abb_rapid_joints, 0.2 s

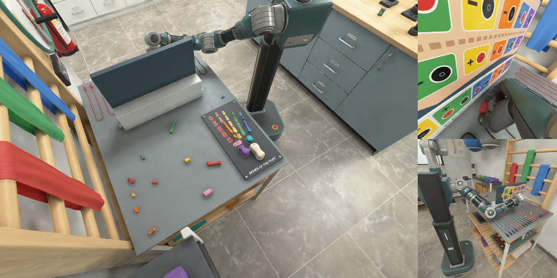R joints 140 142 -84 76 76 -87 -17, 79 -705 872, 30 28 -91, 68 -73 -1, 17, tips 16 23 124, 16 67 126, 7 43 68, -9 40 60, -21 40 55. Torso joints 638. Base. Camera 921 -568 1692, -48 7 -88, 18 98 -2
MoveAbsJ [140.2,142.3,-84.2,76.2,75.6,-87.5,-16.8], vmax, fine, tool0;
g_MoveTo 17.5;
Set_thumb [15.7,22.5,124.4];
Set_index [15.5,66.6,125.9];
Set_middle [6.8,43.4,68.2];
Set_ring [-9.5,40.4,60.5];
Set_little [-21.2,40.3,54.8];
Set_torso [637.9];
Set_base [0.0,0.0,0.0];

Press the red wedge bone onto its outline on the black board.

MoveAbsJ [140.2,142.3,-84.0,76.4,75.5,-87.4,-16.3], vmax, fine, tool0;
g_MoveTo 2.1;
Set_thumb [16.2,28.0,123.5];
Set_index [16.2,60.6,124.7];
Set_middle [6.7,43.3,68.3];
Set_ring [-9.6,41.0,60.3];
Set_little [-20.9,40.1,54.8];
Set_base [-0.1,-0.1,0.0];
